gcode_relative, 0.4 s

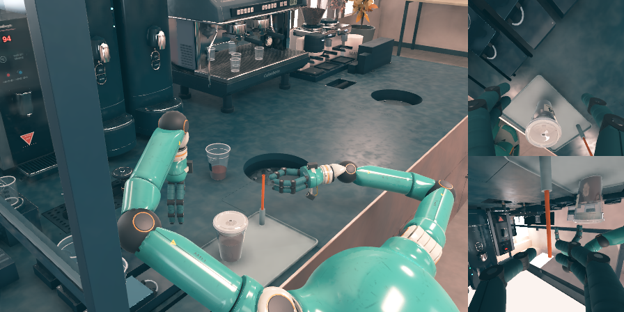R 503 -97 156, 38 93 -3, -93 38 1, 29, tips 0 -23 145, 12 22 146, -12 22 146. L 509 229 181, 0 -1 -100, 84 -55 1, 112, tips 0 65 145, 12 -64 147, -12 -64 146. Base. Camera -419 653 843, 75 -48 -45, -54 -84 0

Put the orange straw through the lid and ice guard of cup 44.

T1 G91 G1 X-0.1 Y15.3 Z5.8 A0.0 B0.0 C0.0 S28.2
T2 G91 G1 X0.0 Y0.0 Z0.0 A0.0 B0.0 C0.0 S112.4
